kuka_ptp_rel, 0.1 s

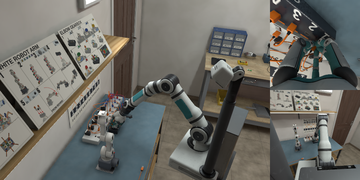R joints 1 40 101 44 15 -133, 723 37 67, 47 17 -87, -7 99 16, 12, tips 0 -12 145, 11 -4 144, 8 10 144, -6 16 145, -14 -9 146. Torso joints 622. Base. Camera -153 1164 1289, 44 -72 -53, -84 -55 5

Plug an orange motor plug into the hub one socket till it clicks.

PTP_REL {A1 0.11, A2 0.21, A3 -0.09, A4 0.39, A5 -0.02, A6 -0.49}
GRIP(0.0)
